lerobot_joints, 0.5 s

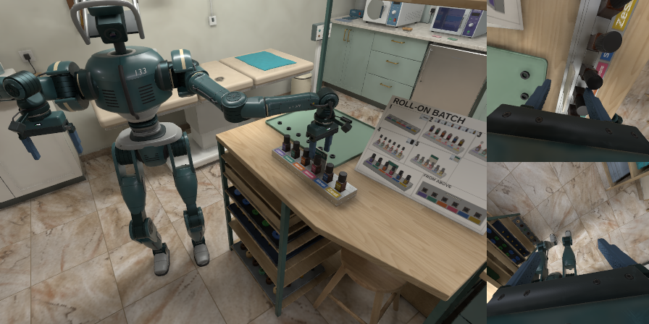R joints 111 54 -90 120 -70 98 -112, 366 -199 232, 0 0 -100, 0 -100 0, 110. L joints 82 21 83 59 102 94 -61, 405 650 93, 1 0 -100, 32 -95 0, 63. Torso joints 444. Base. Camera 1170 205 685, -79 16 -60, 23 97 -4
{"right_j1.pos": 111.4, "right_j2.pos": 53.6, "right_j3.pos": -90.4, "right_j4.pos": 120.0, "right_j5.pos": -70.5, "right_j6.pos": 98.0, "right_j7.pos": -112.2, "right_grip.pos": 100, "left_j1.pos": 81.6, "left_j2.pos": 21.0, "left_j3.pos": 82.8, "left_j4.pos": 59.5, "left_j5.pos": 102.2, "left_j6.pos": 94.4, "left_j7.pos": -60.8, "left_grip.pos": 58, "t1.pos": 443.7, "forward.pos": 0.0, "left.pos": 0.0, "turn_left.pos": 0.0}

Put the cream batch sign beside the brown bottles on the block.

{"right_j1.pos": 111.4, "right_j2.pos": 53.6, "right_j3.pos": -90.4, "right_j4.pos": 120.1, "right_j5.pos": -70.5, "right_j6.pos": 98.0, "right_j7.pos": -112.2, "right_grip.pos": 100, "left_j1.pos": 85.8, "left_j2.pos": 21.0, "left_j3.pos": 79.6, "left_j4.pos": 60.3, "left_j5.pos": 99.7, "left_j6.pos": 98.0, "left_j7.pos": -61.5, "left_grip.pos": 58, "t1.pos": 443.8, "forward.pos": -0.3, "left.pos": 0.0, "turn_left.pos": 0.0}
